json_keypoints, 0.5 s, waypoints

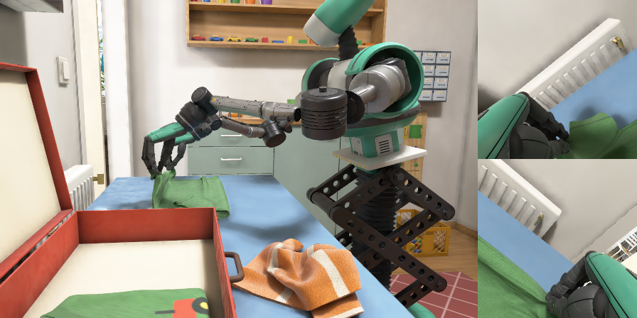R 656 -158 59, 24 0 -97, 97 1 24, 0, tips 15 43 124, 21 51 126, 5 50 126, -13 47 122, -28 49 109. L 673 146 112, 14 0 -99, -99 -1 -14, 0, tips 16 -41 125, 22 -54 127, 4 -50 125, -12 -47 122, -28 -49 109. Base. Camera 578 1138 304, -12 -98 -17, -99 13 1
{"right": {"points": [627.5, -157.9, 175.2, 646.7, -157.8, 56.3, 666.1, -157.6, 61.1], "thumb": [14.7, 43.0, 123.8], "index": [21.2, 50.6, 125.7], "middle": [5.1, 49.8, 126.2], "ring": [-12.7, 46.8, 121.7], "little": [-27.6, 49.0, 109.1]}, "left": {"points": [655.6, 145.9, 231.0, 662.9, 145.8, 110.8, 682.7, 146.0, 113.7], "thumb": [15.7, -41.3, 125.3], "index": [22.2, -54.0, 126.7], "middle": [4.2, -50.4, 124.7], "ring": [-12.3, -46.6, 121.5], "little": [-27.8, -49.1, 109.4]}, "base": [0.0, 0.0, 0.000]}

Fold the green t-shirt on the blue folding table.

{"right": {"points": [589.2, -158.5, 167.0, 625.2, -158.4, 52.1, 643.7, -158.2, 59.7], "thumb": [20.3, 80.5, 101.9], "index": [18.4, 26.7, 113.7], "middle": [5.1, 37.6, 119.1], "ring": [-12.6, 47.0, 121.7], "little": [-27.7, 49.2, 109.0]}, "left": {"points": [598.8, 146.3, 218.8, 626.4, 146.1, 101.5, 645.4, 146.3, 107.7], "thumb": [20.4, -83.4, 100.8], "index": [18.2, -27.6, 113.5], "middle": [4.9, -40.2, 118.6], "little": [-27.6, -49.6, 109.4]}, "base": [0.1, 0.0, 0.000]}
